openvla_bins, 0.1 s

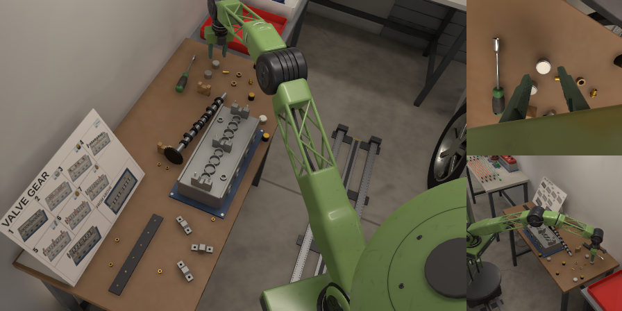R -68 -414 1704, -11 58 81, 95 -17 25, 48. Base. Camera 1205, 11 -58 -81

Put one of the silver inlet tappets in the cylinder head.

126 131 132 128 128 128 118 128 128 128
